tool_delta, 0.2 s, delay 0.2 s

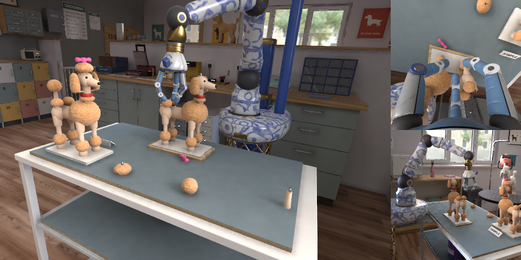R -75 144 793, -5 100 -5, -76 -1 65, 31, tips 0 -23 147, 21 12 147, -20 11 147. Base. Camera 385, 2 31 95, 100 -5 0

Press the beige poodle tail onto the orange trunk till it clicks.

R536407514503498496499t500500500i500500500m500500500 B500500500
